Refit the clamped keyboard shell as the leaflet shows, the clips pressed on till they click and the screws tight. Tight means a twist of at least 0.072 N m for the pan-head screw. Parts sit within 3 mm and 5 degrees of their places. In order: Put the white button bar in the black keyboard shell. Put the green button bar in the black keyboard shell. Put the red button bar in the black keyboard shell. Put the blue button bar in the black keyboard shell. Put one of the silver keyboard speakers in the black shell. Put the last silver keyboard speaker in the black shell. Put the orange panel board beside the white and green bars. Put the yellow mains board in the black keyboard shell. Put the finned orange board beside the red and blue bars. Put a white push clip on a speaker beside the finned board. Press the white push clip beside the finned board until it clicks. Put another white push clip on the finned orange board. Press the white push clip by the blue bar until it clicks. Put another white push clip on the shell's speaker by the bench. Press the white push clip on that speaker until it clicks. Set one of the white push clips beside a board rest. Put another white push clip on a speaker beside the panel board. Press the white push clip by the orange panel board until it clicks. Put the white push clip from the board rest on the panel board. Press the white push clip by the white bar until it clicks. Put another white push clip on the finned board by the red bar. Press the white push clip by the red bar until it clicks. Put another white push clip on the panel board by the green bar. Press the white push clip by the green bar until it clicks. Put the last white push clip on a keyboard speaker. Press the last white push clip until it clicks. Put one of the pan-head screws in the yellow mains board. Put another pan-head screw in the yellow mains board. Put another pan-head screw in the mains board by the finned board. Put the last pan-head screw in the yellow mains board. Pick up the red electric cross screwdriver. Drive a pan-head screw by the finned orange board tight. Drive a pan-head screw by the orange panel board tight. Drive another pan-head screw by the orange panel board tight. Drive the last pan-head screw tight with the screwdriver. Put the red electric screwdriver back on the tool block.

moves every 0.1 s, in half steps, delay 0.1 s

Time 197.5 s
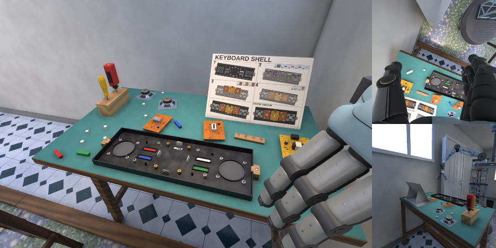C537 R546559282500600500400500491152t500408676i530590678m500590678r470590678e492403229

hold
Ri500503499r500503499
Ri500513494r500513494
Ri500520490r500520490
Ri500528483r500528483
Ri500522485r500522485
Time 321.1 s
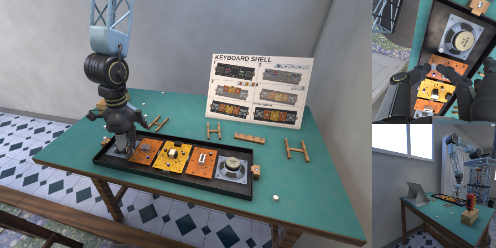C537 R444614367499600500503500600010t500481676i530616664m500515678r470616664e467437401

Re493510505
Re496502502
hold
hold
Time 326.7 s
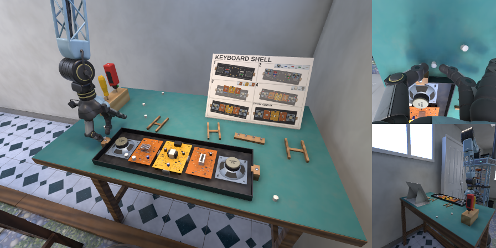C537 R403624402500600500528500596024t500475676i530625657m500523678r470622659e419441418

R500512500t500505500m500494500
Rt500505500
R500502500t500505500m500494500r500503497
Rt500505500m500494500
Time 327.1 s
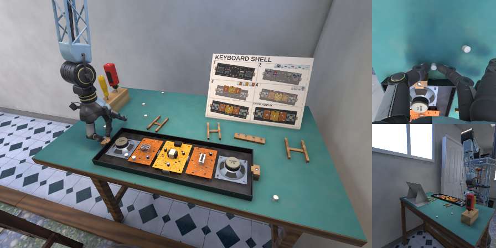C537 R403625402500600500528500596014t500479676i530625657m500517678r470621660e419442418

R500500500t500505500m500494500
Rt500501500m500498500
Rt500502499i500498501m500496498r500502498
Ri500497503r500501499
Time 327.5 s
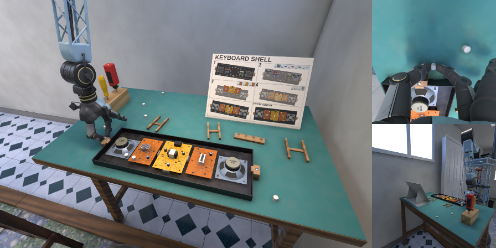C537 R403625402500600500528500596011t500481676i530624658m500515679r470621661e419442418

Ri500496503r500500499
Ri500494505r500500499
R500498500
R500482500
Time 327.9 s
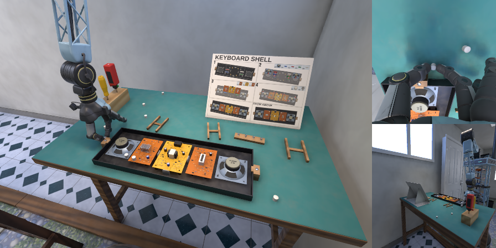C537 R403625402500600500528500596010t500481676i530618662m500514678r470615665e419442418

R504464498500502500500i500497502m500497499r500504497
R517450496500506500500
R534444494500512500500
R555452491500516500500
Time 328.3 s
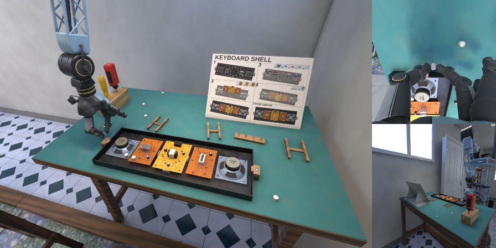C537 R407615401500600500533499594010t500481676i530615664m500514678r470618663e422432416

R567470488500518500500
R563498490500516500500
R550522492500512500500
R527532496500508500500e539534496
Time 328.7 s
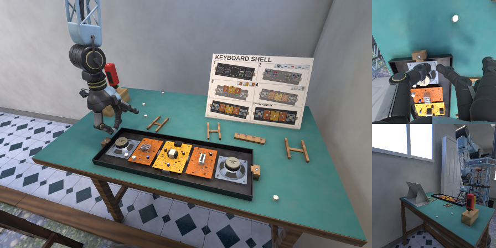C537 R420614399500600501543499590010t500481676i530615664m500514678r470619662e437431413

R510532498e520534501
R503520500e506522502
Re499508502
R500500500
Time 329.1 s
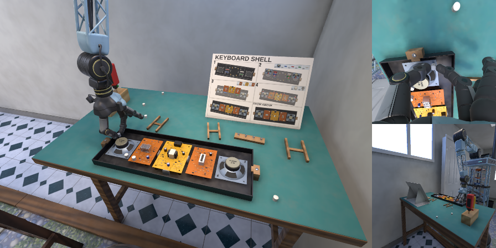C537 R421618399500600501545499589010t500481676i530615664m500514678r470619662e439435413

hold
hold
R500506500
R498514499t500501499m500498499
R498516499t500501500m500499500
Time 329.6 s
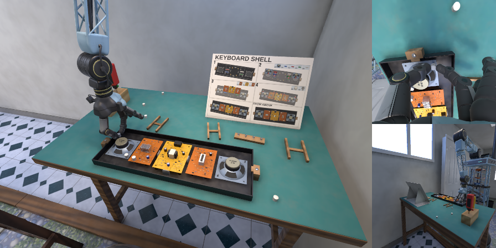C537 R421619399500600501545499589010t500481676i530615664m500514678r470619662e439437413

R500512500t500499500m500501500
R500508500
Rt500499500m500501500
Rt500498500
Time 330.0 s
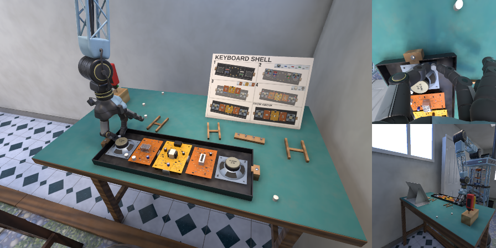C537 R421621399500600501545499589012t500480676i530615664m500516679r470619662e439439414

R503502500t500496500m500502499
Rt500495500m500503499
Rt500495501m500502500
R500494500t500495501
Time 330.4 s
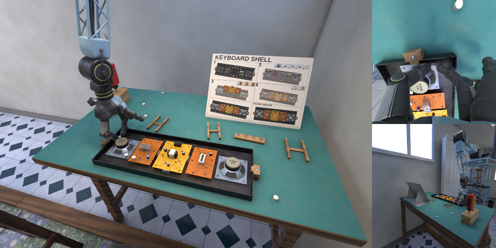C537 R421621399500600501545499589016t500479675i530615664m500518678r470619662e439439413

R500488500
R502486504t500499501i500502498m500501500r500501499
R505486509t500502500i500506496r500503497
R509488518t500503500i500507494r500504496
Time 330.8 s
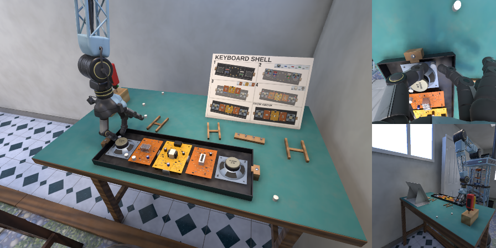C537 R421619399500600501545499589021t500475676i530616664m500519678r470619662e439436413

R512492523499500502500t500503500i500506495
R509500520
R505508512i500503497r500508493
R500514503i500503497
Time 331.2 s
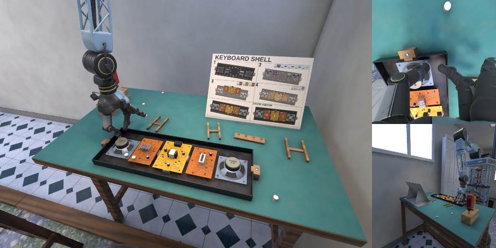C537 R423618404500600500545500589018t500478676i530619662m500520678r470618663e438435413

R500520500i500503497r500505496
R500526497501500498500i500506495r500502498
R501528498i500507494
R502528501i500508493
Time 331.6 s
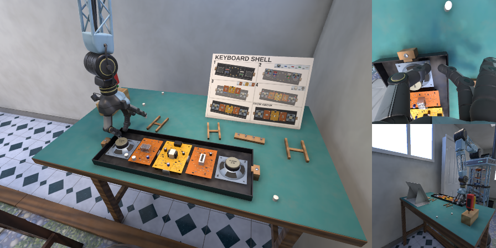C537 R423619403499600499545502589014t500482674i530620661m500520678r470624657e437436414

Rt500495504i500503497
Rt500493505
Rt500492505
R503522505t500491506
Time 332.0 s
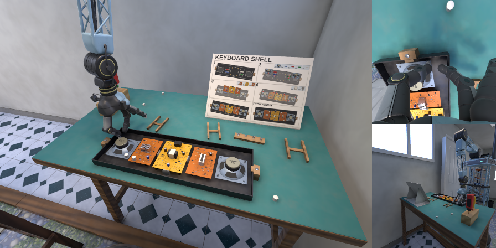C537 R423620402499600498545502589013t500483673i530624657m500520678r470625657e437436414

R505506507t500490506
R504486508t500488506m500502500
R493464512504504498500t500487504m500503500
R476448519501508498500t500495500m500503500
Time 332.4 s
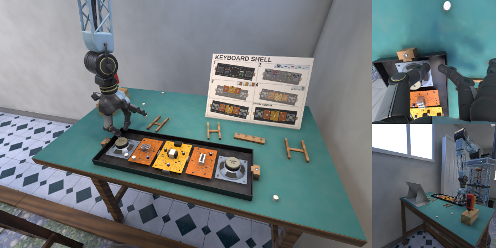C537 R423617404500600499545501589023t500474678i530624657m500520678r470625657e436432413

R452452533501516498500t500501498
R430470546501524498500t500504497
R421490554500528500500
R420508556500530500500
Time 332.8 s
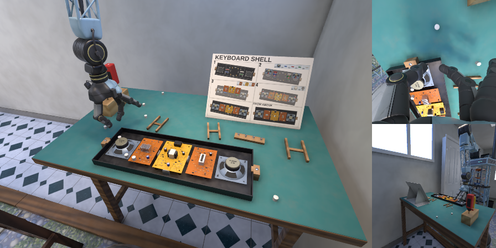C537 R411609412500600500557500582026t500473677i530624657m500523678r470625657e419424415

R428530549500528500500t500501499
R440546541500522500500
R465550523500512500500
R487540510
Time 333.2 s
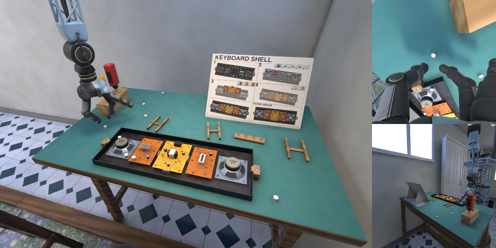C537 R397616422500600499572500569025t500475676i530624657m500523678r470625657e401432418

R499522502503500500500
R500508500
hold
R500500500
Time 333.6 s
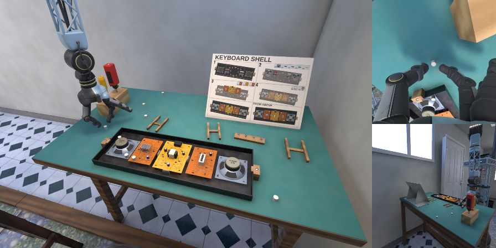C537 R396620422500600500572500569025t500475676i530624657m500523678r470625657e402435418

R501500498
R501510498
R500520500
R500522500
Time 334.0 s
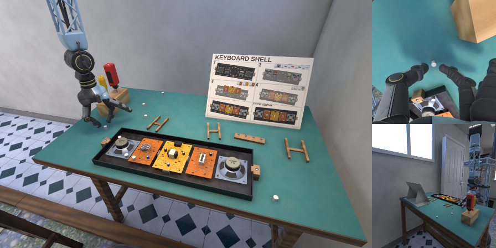C537 R396622422500600500572500569025t500475676i530624657m500523678r470625657e403438419

R500520500t500501500m500497499
R501512498t500504500m500494499
R500504500m500495500
Rt500504500m500496500
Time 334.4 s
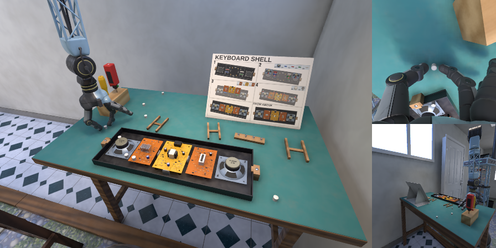C537 R396625422500600500572500569019t500477676i530624657m500519678r470625657e403440419

Rt500504500m500496500
Rt500504500m500495500
R501500498t500504500
Rt500500501m500499500
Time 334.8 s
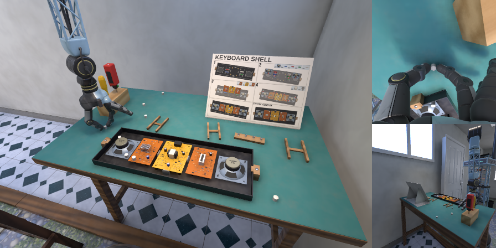C537 R396625422500600500572500569011t500481676i530624657m500515678r470625657e403440419

Rt500501499i500497503m500497498r500497503
Ri500495505r500495504
Rt500503499i500494505m500496499r500495504
R500498500i500498502
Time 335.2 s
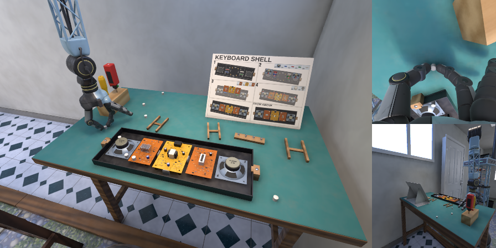C537 R396625422500600500572500569011t500480676i530621660m500514677r470621660e403440419

R500482500i500499501r500496503
R504462498i500498501r500496503
R518444491i500499500
R537438481
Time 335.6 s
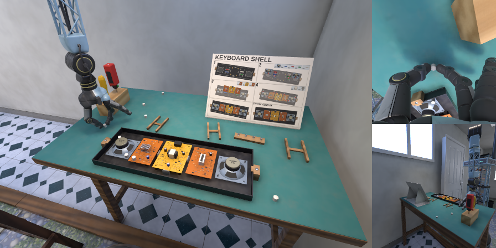C537 R397620422500600500572499569010t500481676i530618663m500515678r470617663e405433418

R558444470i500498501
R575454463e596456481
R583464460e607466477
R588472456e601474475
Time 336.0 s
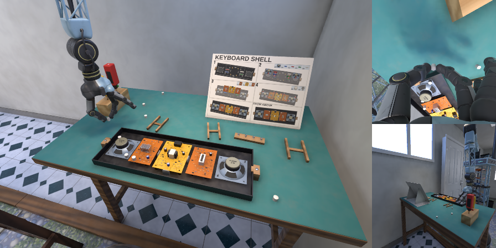C537 R410608416501600501572499569010t500481676i530616663m500515678r470616664e424423414

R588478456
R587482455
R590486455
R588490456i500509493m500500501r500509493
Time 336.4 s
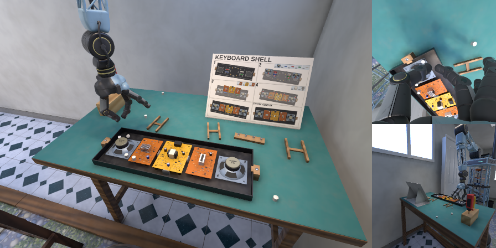C537 R429603406500600501572499569005t500483675i530616664m500511677r470616664e445419407

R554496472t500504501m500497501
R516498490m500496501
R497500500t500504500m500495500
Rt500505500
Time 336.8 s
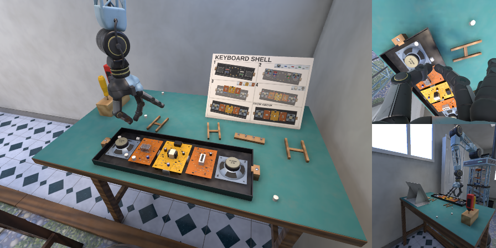C537 R439602401500600500572500569000t500486676i530624657m500509679r470625657e453418403

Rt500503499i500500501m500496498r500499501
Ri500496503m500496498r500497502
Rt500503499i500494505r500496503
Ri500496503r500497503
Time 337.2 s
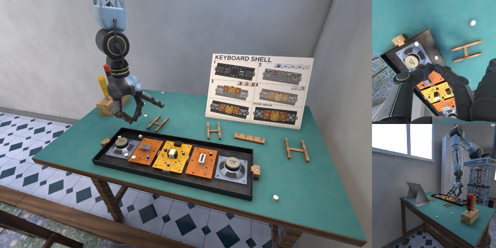C537 R439602401500600500572500569000t500487676i530621660m500508678r470622659e452418404

Ri500501499r500495504
Rt500502499i500505496r500495504
Rt500497501m500501501
Rt500476508m500524507r500501499
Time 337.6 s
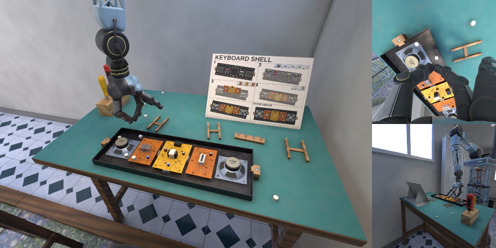C537 R439602401500600500572500569000t500488676i530617664m500508678r470617663e452418404

Rt500452509i500505496m500555507r500505496
Rt500436503i500505496m500564502r500507494
Rt500441494i500505495m500560493r500506495
Rt500464493i500503497
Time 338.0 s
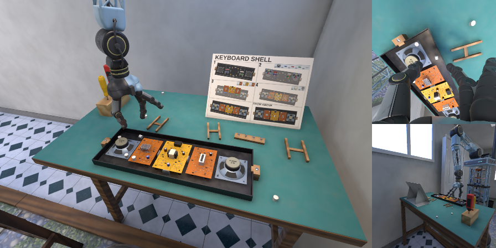C537 R439602401500600500572500569102t500438685i530622659m500564686r470622659e452418404

Rt500479492i500503497
Rt500489495i500503497
hold
R501504498500502500500t500500498m500497499
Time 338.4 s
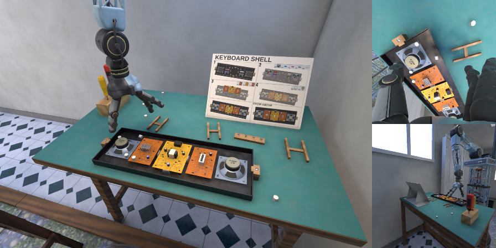C537 R439602401500600500572500569152t500410677i530621660m500590679r470625657e452418404

R503508500502504501500t500505499i500504496m500493499
R504512501503508500500t500509499m500491499
R506514499506514499500t500510500m500491500
R504514498507520498500t500510500m500490500
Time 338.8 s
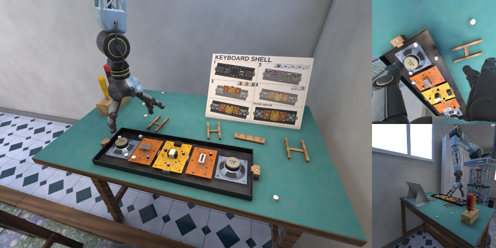C537 R439604401500600502575499566141t500416676i530620661m500581678r470625657e457421402

R504512498508524499500t500508500m500489500
R504512498508528499500t500506500m500489500
R503514500510528498500t500506499m500489500
R503514500510528498500t500506499m500489500
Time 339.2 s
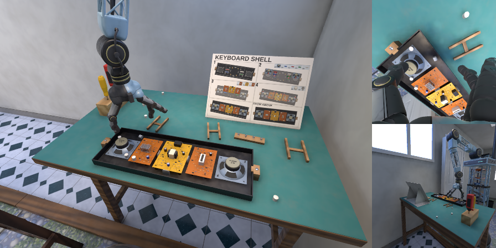C537 R440607401503600507587494550119t500426676i530620661m500568678r470625657e468427398

R503514500508528496500t500507499m500489500
R503512500508528496500t500508500m500489500
R501514498508528496500t500509500m500488500
R503514497509530495500t500509500m500488497
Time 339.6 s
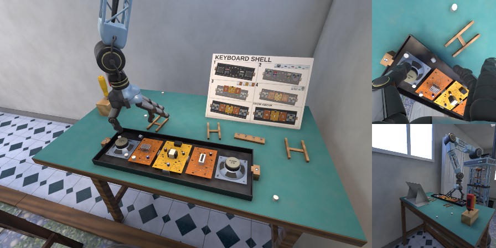C537 R441610402507599512595489529098t500433676i530620661m500555678r470625657e476434394

R501514498508530494500t500509500m500488492
R502514501508528494500t500509500m500489488
R502514501508528494500t500509500m500490485
R500514500508528494500t500509500m500490490
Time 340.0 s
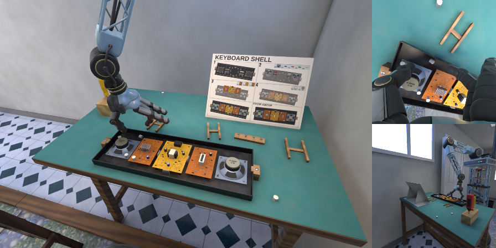C537 R442613402515598515598484507072t500443676i530620661m500539668r470625657e481442392

R500514500505528494500t500510495m500490494
R500514500505528494500t500511490m500490498
R499514502506528492500t500511486m500490500e506536499
R502514501505524491500t500510486m500490500e503540500
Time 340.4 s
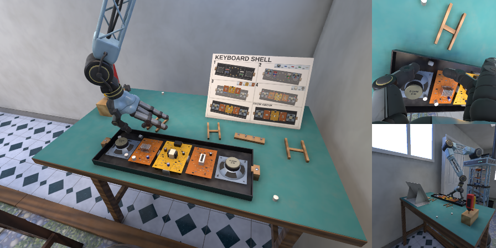C537 R442616402523596515597480484047t500457670i530620661m500527660r470625657e482449392

R500514500504520493500t500510490m500495500e502532501
R499514502503516497500t500508496m500496500e499526504
R500516500501510498500t500507499
R502514501501504498500t500506501
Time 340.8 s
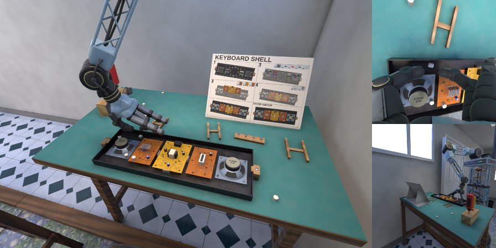C537 R442620402529595514592476470028t500468657i530620661m500519660r470625657e482455392

R500512500501502498500t500506501
R498510499t500506500
Rt500505500
Rt500505500
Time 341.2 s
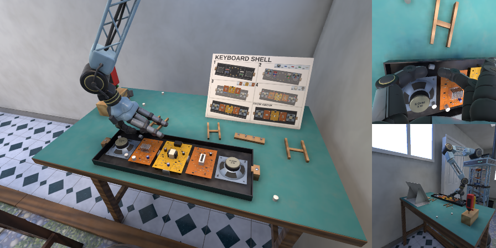C537 R442622402530594514592476469020t500475658i530620661m500518660r470625657e481457393

Rt500500499m500499499
Rt500500499i500503498m500498499r500496503
R500508500t500503500i500505496m500499500r500501500
R503520500t500502500i500503497m500498500r500499501
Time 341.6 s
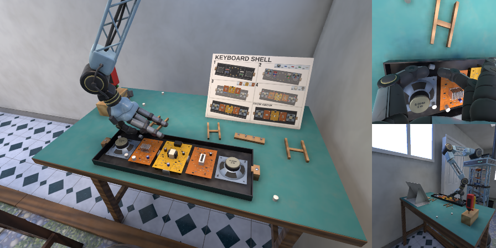C537 R442622402530594514592476469017t500477658i530621660m500517660r470623659e481458393

R503524500i500499500r500497503
R502524501i500502498m500501500r500501499
R498518499t500501500
Ri500508493
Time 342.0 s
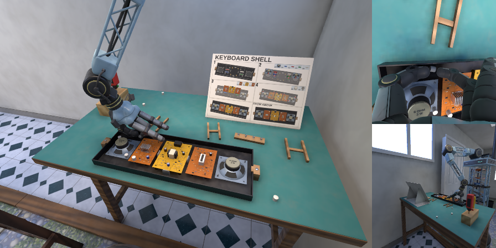C537 R442627402530594514592476469015t500479658i530619662m500517660r470622659e481463393

Rt500501500i500505496
hold
Rt500504500m500496500
Rt500505500m500495500
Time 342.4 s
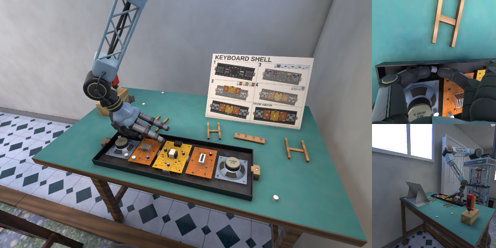C537 R442628402530594514592476469015t500479658i530625657m500518660r470625657e481463393

hold
Rt500499500m500499500
Rt500500499i500497502m500498499r500497503
Ri500496504r500495504
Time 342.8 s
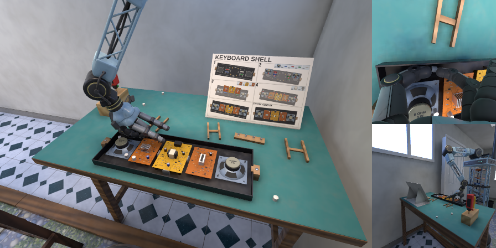C537 R442628402530594514592476469010t500482658i530625657m500515660r470625657e481463393

Rt500501499i500494505m500498499r500494505
Ri500494505r500494505
Rr500495504
Ri500496503
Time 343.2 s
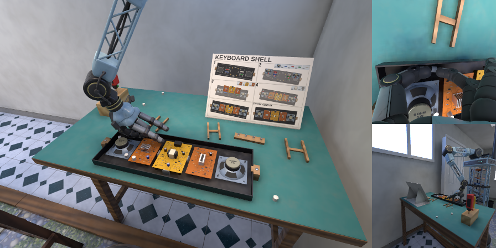C537 R442628402530594514592476469010t500482658i530618663m500515660r470618662e481463393

hold
hold
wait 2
R500498500
hold
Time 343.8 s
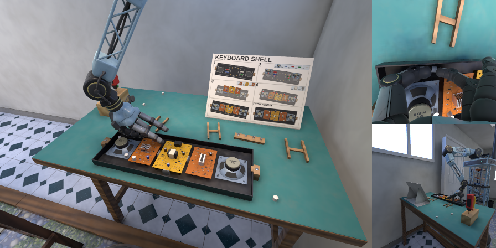C537 R442628402530594514592476469010t500482658i530615665m500515660r470616664e481463393

R500496500
R500496500
R500494500
R500494500
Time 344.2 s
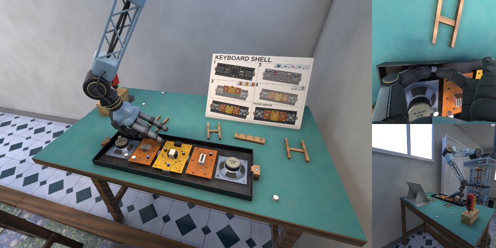C537 R442627402530594514592476469009t500482658i530615665m500515660r470615664e481462393

R500494500
hold
hold
hold
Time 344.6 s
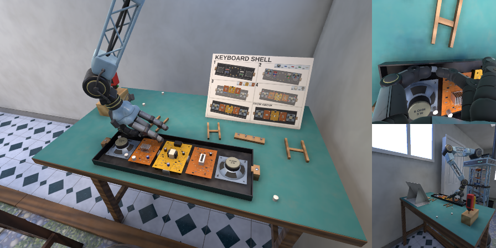C537 R442626402530594514592476469009t500482658i530615665m500515660r470615664e481461393

hold
hold
R498502499
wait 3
R500480500
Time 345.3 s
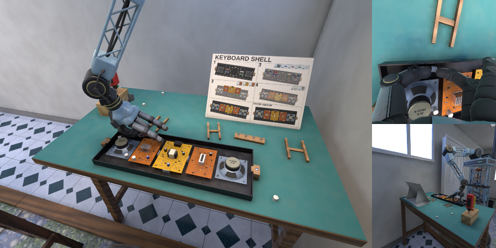C537 R442626402530594514592476469009t500482658i530615665m500515660r470615664e481461393

R503458503
R519444511
R541442523
R562454538e519430480
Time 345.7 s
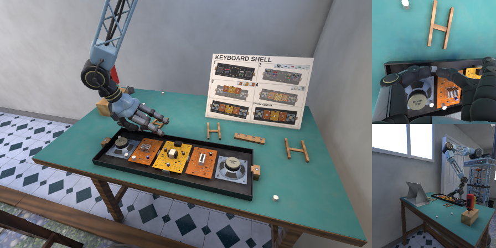C537 R446615404530594514592476469009t500482658i530615665m500515660r470615664e482449392

R578470547e517444480
R587488552e514460483
R587502552e510478488
R586514553e505496494
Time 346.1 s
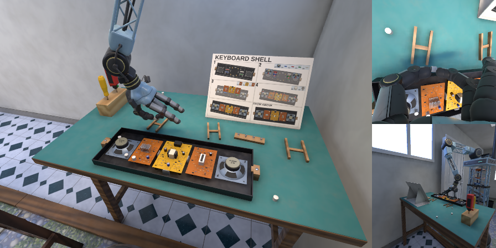C537 R464612415530594514592476469009t500482658i530615665m500515660r470615664e486440388

R583528551e504512498
R568546543e503534503
R553558533e501550506
R530554520e503552503
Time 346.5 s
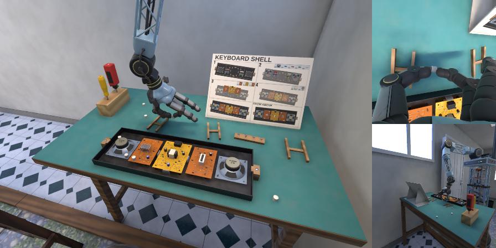C537 R479622425529595514592476469009t500482658i530615665m500515660r470615664e486447389

R511542506e505544504
R501522498e504528498
R498510499
R498502499
